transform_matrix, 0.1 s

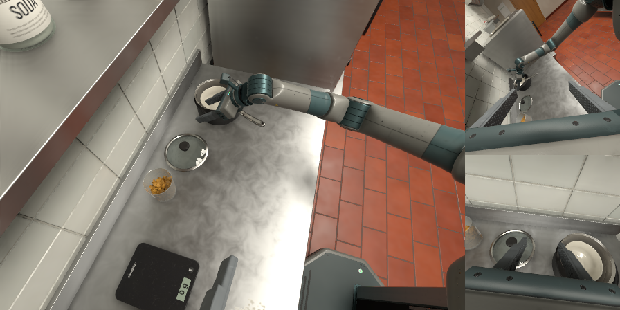R 840 -431 162, 75 -3 -66, -4 -100 0, 77. L 522 77 479, 0 -85 -53, -87 26 -43, 128. Camera 567 73 833, 15 -46 -87, -95 -30 -1
right matrix: 0.658 -0.040 0.752 0.840 -0.025 -0.999 -0.031 -0.431 0.753 0.002 -0.658 0.162; gripper: 0.077
left matrix: -0.500 -0.866 0.001 0.522 -0.456 0.262 -0.850 0.077 0.736 -0.426 -0.526 0.479; gripper: 0.128

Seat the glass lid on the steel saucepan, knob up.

right matrix: 0.623 0.104 0.776 0.849 0.066 -0.995 0.081 -0.361 0.780 0.001 -0.626 0.147; gripper: 0.083
left matrix: -0.500 -0.866 0.002 0.522 -0.456 0.261 -0.851 0.077 0.736 -0.427 -0.526 0.479
